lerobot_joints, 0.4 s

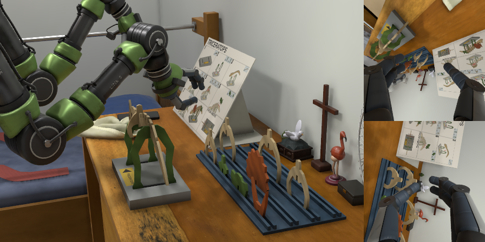R joints -24 15 110 3 -103 -8, 619 46 217, 74 47 -47, 39 26 88, 20, tips 0 -19 145, 12 18 147, -12 18 147. L joints 20 16 127 7 -104 -136, 537 295 268, 23 -46 -86, 68 71 -20, 79, tips 0 49 145, 12 -48 147, -12 -47 147. Torso joints 764. Base. Camera 227 -1244 593, 25 91 -32, 96 -28 -4
{"right_j1.pos": -24.2, "right_j2.pos": 14.9, "right_j3.pos": 109.6, "right_j4.pos": 2.8, "right_j5.pos": -102.7, "right_j6.pos": -7.6, "right_grip.pos": 16, "right_thumb_x.pos": 0.0, "right_thumb_y.pos": -19.1, "right_thumb_z.pos": 145.4, "right_index_x.pos": 11.5, "right_index_y.pos": 17.9, "right_index_z.pos": 146.6, "right_middle_x.pos": -11.5, "right_middle_y.pos": 18.3, "right_middle_z.pos": 146.7, "left_j1.pos": 19.7, "left_j2.pos": 15.9, "left_j3.pos": 126.6, "left_j4.pos": 6.8, "left_j5.pos": -104.5, "left_j6.pos": -136.4, "left_grip.pos": 63, "left_thumb_x.pos": 0.0, "left_thumb_y.pos": 48.9, "left_thumb_z.pos": 145.3, "left_index_x.pos": 11.5, "left_index_y.pos": -47.8, "left_index_z.pos": 146.7, "left_middle_x.pos": -11.5, "left_middle_y.pos": -47.2, "left_middle_z.pos": 146.9, "t1.pos": 764.2, "forward.pos": 0.0, "left.pos": 0.0, "turn_left.pos": 0.0}

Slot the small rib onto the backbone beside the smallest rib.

{"right_j1.pos": -17.6, "right_j2.pos": 17.4, "right_j3.pos": 102.9, "right_j4.pos": 3.3, "right_j5.pos": -96.2, "right_j6.pos": -47.3, "right_grip.pos": 16, "right_thumb_x.pos": 0.0, "right_thumb_y.pos": -19.2, "right_thumb_z.pos": 145.4, "right_index_x.pos": 11.5, "right_index_y.pos": 18.0, "right_index_z.pos": 146.5, "right_middle_x.pos": -11.5, "right_middle_y.pos": 18.4, "right_middle_z.pos": 146.6, "left_j1.pos": 19.7, "left_j2.pos": 15.9, "left_j3.pos": 126.7, "left_j4.pos": 6.8, "left_j5.pos": -104.5, "left_j6.pos": -136.4, "left_grip.pos": 63, "left_thumb_x.pos": 0.0, "left_thumb_y.pos": 49.2, "left_thumb_z.pos": 145.2, "left_index_x.pos": 11.5, "left_index_y.pos": -48.2, "left_index_z.pos": 146.7, "left_middle_x.pos": -11.5, "left_middle_y.pos": -47.6, "left_middle_z.pos": 146.9, "t1.pos": 764.2, "forward.pos": 0.0, "left.pos": 0.1, "turn_left.pos": 0.0}
